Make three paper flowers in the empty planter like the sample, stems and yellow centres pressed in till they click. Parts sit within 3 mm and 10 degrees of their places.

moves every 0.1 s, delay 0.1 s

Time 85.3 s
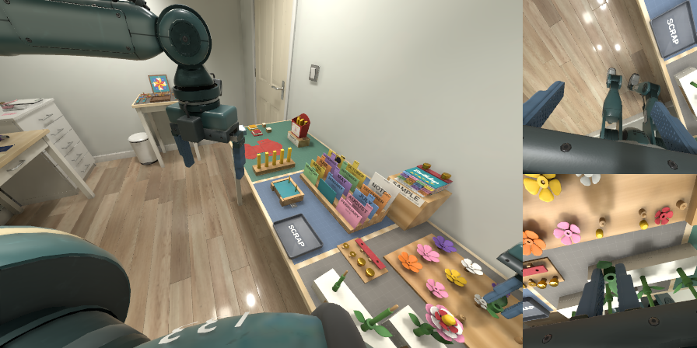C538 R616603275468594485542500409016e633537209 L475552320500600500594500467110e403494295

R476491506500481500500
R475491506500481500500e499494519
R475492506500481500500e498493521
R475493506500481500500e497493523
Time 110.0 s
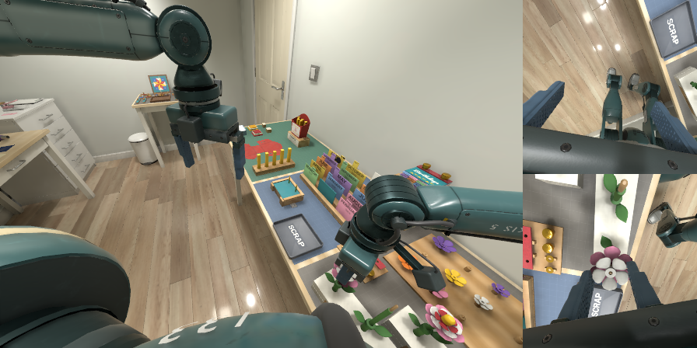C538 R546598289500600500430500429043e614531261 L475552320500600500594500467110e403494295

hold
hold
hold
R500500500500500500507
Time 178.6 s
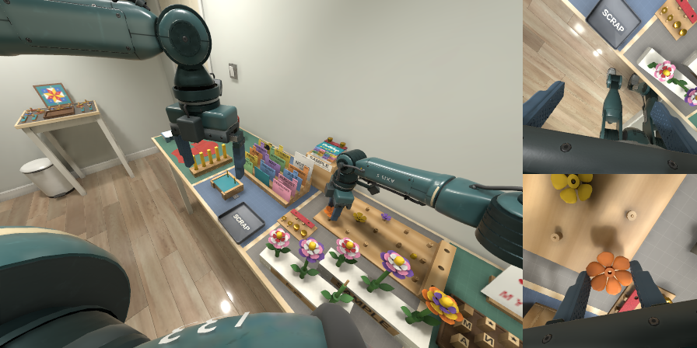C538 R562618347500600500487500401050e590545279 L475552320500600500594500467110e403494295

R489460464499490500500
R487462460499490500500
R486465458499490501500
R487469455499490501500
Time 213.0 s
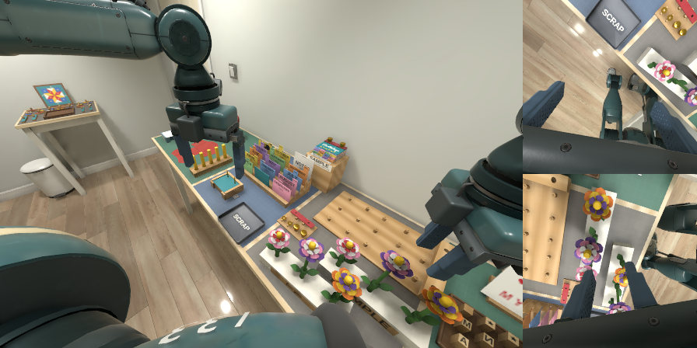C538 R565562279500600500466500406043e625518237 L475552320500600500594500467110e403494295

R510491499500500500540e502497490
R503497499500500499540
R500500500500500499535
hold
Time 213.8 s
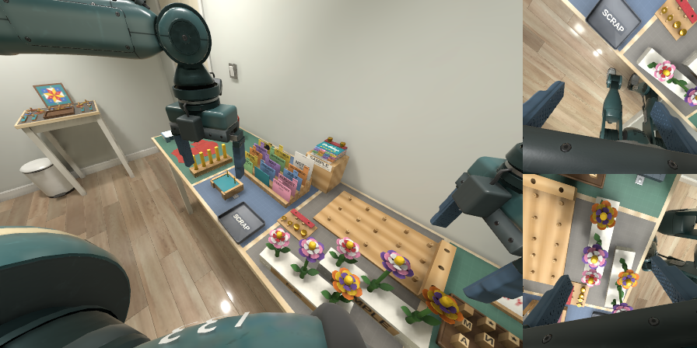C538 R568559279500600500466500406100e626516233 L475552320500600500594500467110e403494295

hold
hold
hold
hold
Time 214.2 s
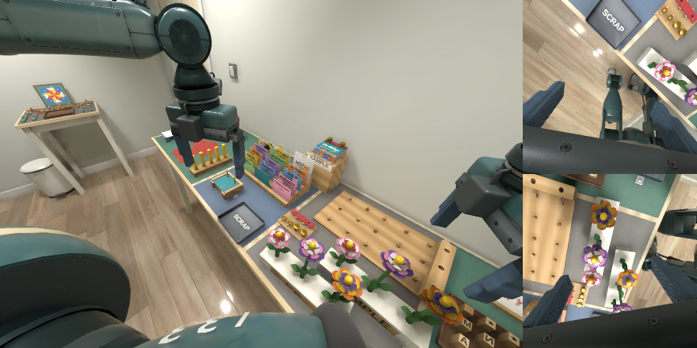C538 R568559279500600500466500406100e626516233 L475552320500600500594500467110e403494295

hold
hold
hold
hold
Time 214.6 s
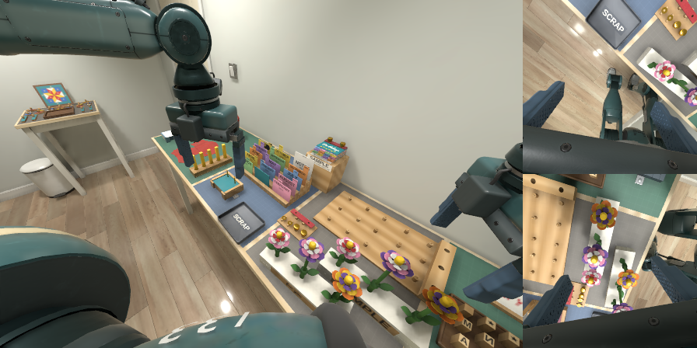C538 R568559279500600500466500406100e626516233 L475552320500600500594500467110e403494295

done
